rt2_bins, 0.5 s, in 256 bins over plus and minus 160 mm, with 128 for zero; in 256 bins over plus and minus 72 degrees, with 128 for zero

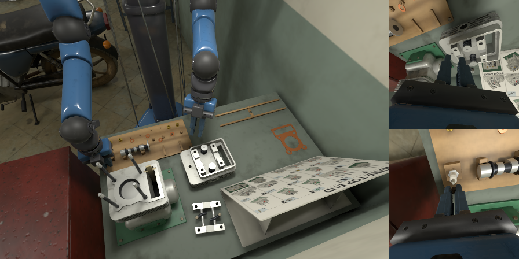R 468 -196 39, 0 0 -100, -19 98 0, 10. L 447 137 146, 39 -16 -91, 39 92 0, 17. Base. Camera 803 72 714, -54 9 -84, 15 99 1

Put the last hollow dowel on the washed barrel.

0 141 193 135 127 127 116 255 128 128 128 128 128 128 209 128 128 128
